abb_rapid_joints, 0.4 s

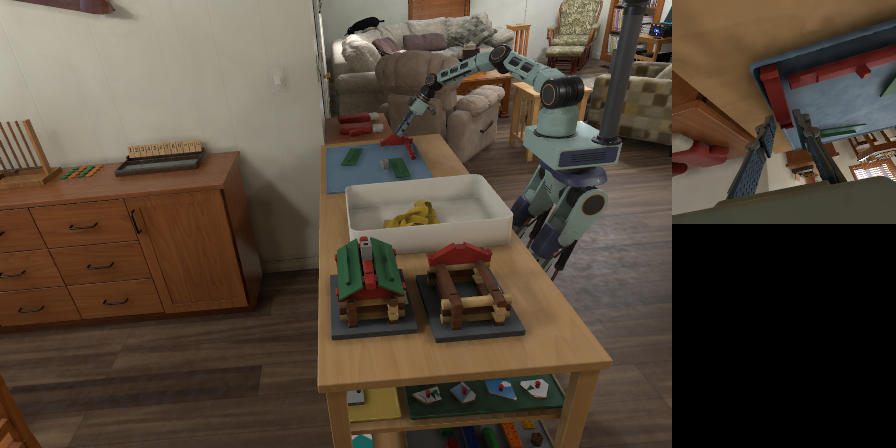R joints 80 75 45 54 -12 43 -62, 515 -582 72, 60 0 -80, 1 100 1, 32. Torso joints 389. Base. Camera 849 1552 764, 2 -87 -49, -100 3 -9
MoveAbsJ [79.7,74.9,44.9,53.6,-12.5,43.3,-62.0], vmax, fine, tool0;
g_MoveTo 32.2;
Set_torso [388.9];
Set_base [0.0,0.0,0.0];

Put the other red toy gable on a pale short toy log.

MoveAbsJ [77.3,78.0,44.4,49.6,-12.6,43.4,-62.4], vmax, fine, tool0;
g_MoveTo 0.3;
Set_base [0.0,-0.1,0.0];
